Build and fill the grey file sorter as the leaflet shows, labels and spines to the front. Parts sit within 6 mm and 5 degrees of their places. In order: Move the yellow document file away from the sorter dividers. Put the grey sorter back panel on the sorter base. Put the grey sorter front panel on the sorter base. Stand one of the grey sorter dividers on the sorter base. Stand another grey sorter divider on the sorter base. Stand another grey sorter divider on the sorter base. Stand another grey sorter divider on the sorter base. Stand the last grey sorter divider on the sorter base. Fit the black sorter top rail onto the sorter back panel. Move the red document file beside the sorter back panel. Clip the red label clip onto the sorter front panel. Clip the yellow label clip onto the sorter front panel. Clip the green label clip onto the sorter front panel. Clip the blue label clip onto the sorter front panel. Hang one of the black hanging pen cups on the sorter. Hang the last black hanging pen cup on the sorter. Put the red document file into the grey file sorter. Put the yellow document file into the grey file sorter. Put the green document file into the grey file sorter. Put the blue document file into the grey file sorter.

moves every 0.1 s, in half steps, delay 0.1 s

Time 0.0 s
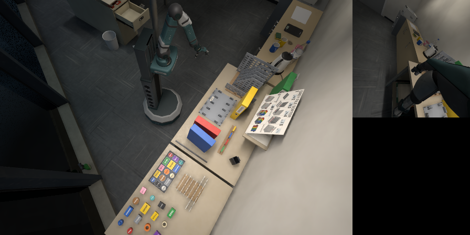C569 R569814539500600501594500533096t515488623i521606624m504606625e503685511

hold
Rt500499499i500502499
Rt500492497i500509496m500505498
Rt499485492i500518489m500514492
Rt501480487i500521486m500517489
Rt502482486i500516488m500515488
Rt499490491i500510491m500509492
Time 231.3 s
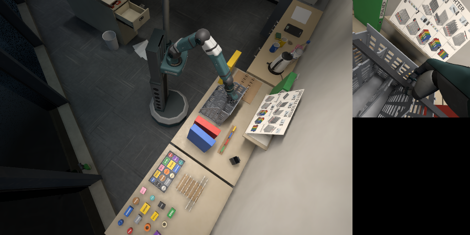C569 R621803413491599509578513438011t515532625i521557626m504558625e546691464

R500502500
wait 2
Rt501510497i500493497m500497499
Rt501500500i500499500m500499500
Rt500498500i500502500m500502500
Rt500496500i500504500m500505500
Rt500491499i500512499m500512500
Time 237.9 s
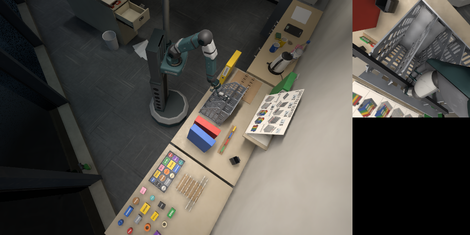C569 R619805415578501437508599511011t515533624i521560625m504559626e551694466

Ri500495500
Rt500501500i500499500
Rt500509498i500497498m500497499
Rt501516495i499493496m500495498
Rt502519493i499489495m501493497
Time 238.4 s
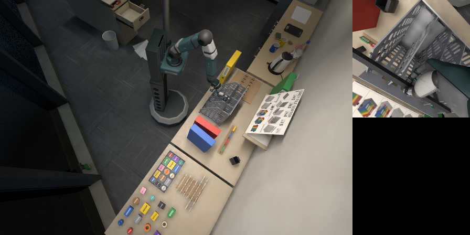C569 R619805415578501437508599511009t515534624i521556625m504560625e551694466

Rt502517494
hold
hold
R500488500
R500474500
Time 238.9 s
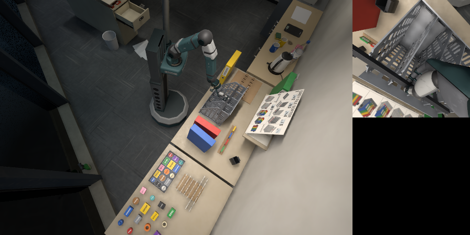C569 R619805415578501437508599511006t515536624i521556625m505559625e551694465

R498468500
R500468500
R500472500
R500472500
R500482500
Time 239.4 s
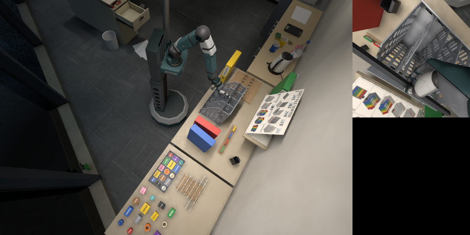C569 R619797415578501437508599511006t515536624i521556625m505558625e546689469

hold
hold
hold
R495480505507506495500
R490460508516514491500
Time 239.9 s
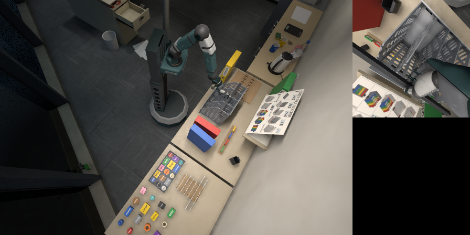C569 R619796415578501437508599511006t515536624i521556625m505558625e545688470

R490456512527520485500
R492464513534526482500
R494470509538530481500
R495476507538532481500
R497478508538532481500
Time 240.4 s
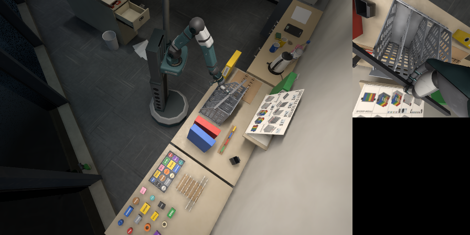C569 R616786417562510422528590534006t515536624i521556625m505558625e536681476

R497482508538532483500
R497486508538532483500
R499488508536532482500
R499490506535532484500
R497490506537534485500
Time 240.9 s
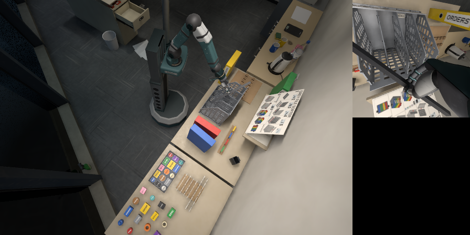C569 R614783419541530414554568549006t516536624i521556625m505558625e531679480

R497492504537534485500
R497494504535534484500
R500496502535534484500
R500496502535536484500
R498498502535536484500
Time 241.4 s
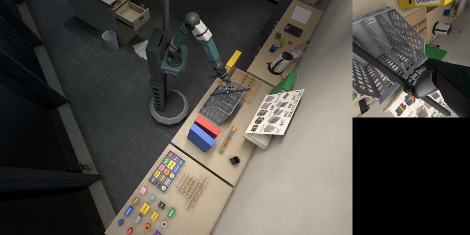C569 R613782420519554418578542546006t516536624i521556625m505558625e529677481

R496498499533536486500
R498498500533538486500
R498500498533538486500
R498502498531538485500
R496502497531538485500
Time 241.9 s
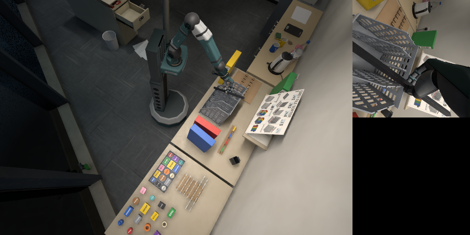C569 R612783420502576435595519524006t516536624i521556625m505558625e528677481

R496502497532540483500
R497502495532540483500
R497502495529540485500
R497502493529540485500
R497502493530540483500
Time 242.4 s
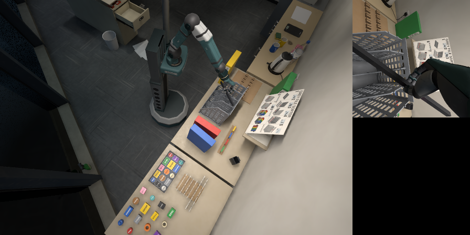C569 R611784420495590457600503494006t516536624i521556625m505558625e528678479

R497502493528540483500
R495502493528540483500
R495502493528542483500
R495502493526542482500
R495502493524540482500
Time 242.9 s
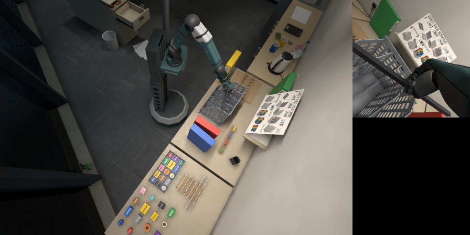C569 R610785420498599483590494457006t516536624i521556625m505558625e528678478

R495504493519532485500
R497506493514524488500
R499504496507514493500
hold
hold
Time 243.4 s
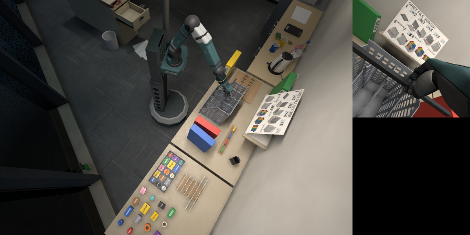C569 R610786419509600499575493434006t516536624i521556625m505558625e529678477

B501500500
B509500500
B524500500
B539500500
B549500500
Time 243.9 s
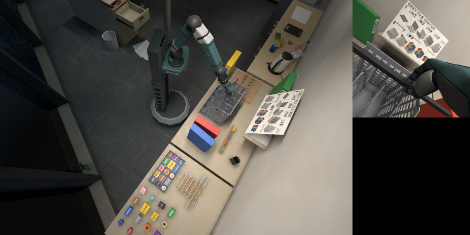C569 R615786417509600499575492434006t516536624i521556625m505558625e533678476

B553500500
Ri500490496 B551500500
B542500500
B528500500
R496498501500500500500 B512500500
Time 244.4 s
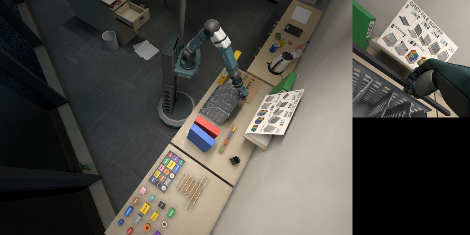C569 R641786410508600499575493434006t516536624i522556625m505558625e557678469

hold
hold
hold
hold
hold
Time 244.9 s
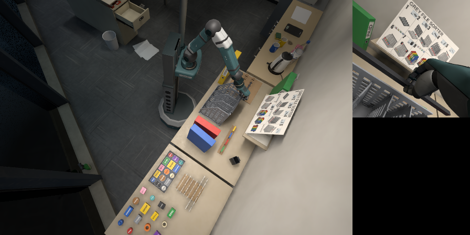C569 R641786410508600499575493434006t516536624i522556625m505558625e560678468

Ri499491497m500494497
hold
hold
R502516500502500502500
R504530501503498505500
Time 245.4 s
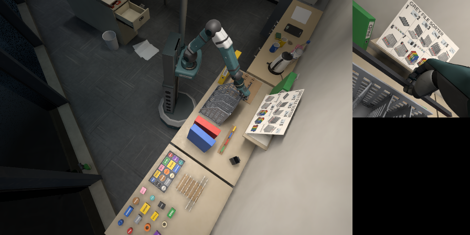C569 R641786410508600499575493434006t516536624i522556625m505558624e560678468

R506536499503498505500
R506532499501498504500
R502526500
R500520502
R500512500
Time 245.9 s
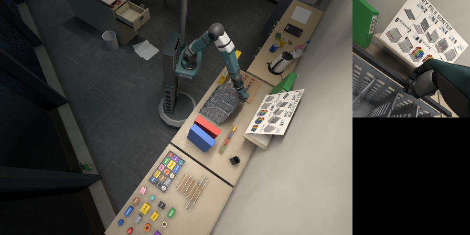C569 R642795410505600501576497435006t516536624i522556625m505558624e565681465

R500504500
R500500500
hold
R500500500
R500504502
R502508502500498502500
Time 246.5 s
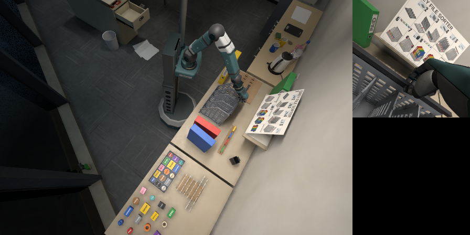C569 R642796410505600501576497435006t516536624i522556625m505558624e566682464

R502510502
R500512500
R500512500
R500510500
hold
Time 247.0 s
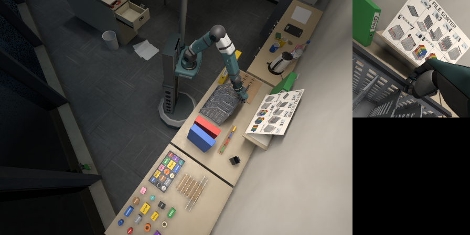C569 R642799411504600501577497436006t516536624i522556625m505558624e568683463

hold
hold
R498506500
R498512500
R498514500498500500500
R498512500
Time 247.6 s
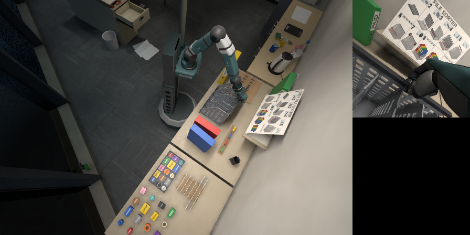C569 R642801411504600501577497436006t516536624i522556625m505558624e569684462

R493506503
R491504506
R493504505
hold
hold
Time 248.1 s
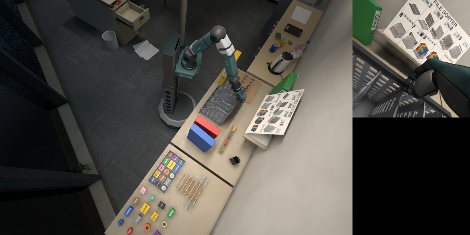C569 R641802411505600500577496436006t516536624i522556625m505558624e569683462

Rt501512496i499493497m500496498
Rt500504499i500498499m500498499
Rt500499500i500501500m500501500
Rt500497500i500503500m500503500
Rt500495500i500505500m500505500
Rt500492500i500509500m500508500
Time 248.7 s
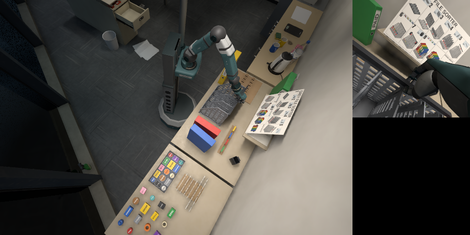C569 R641802411505600500577496436011t516534624i522559625m504560624e569684462

Rt499494500m500505500
Ri499504500m500503501
hold
hold
R500486500
R500470500
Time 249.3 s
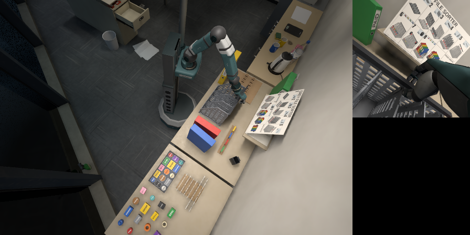C569 R641802411505600500577496436024t515527624i521566625m504567625e569684462

R500450500
R500438500
R500430500
R500432500
R500456500
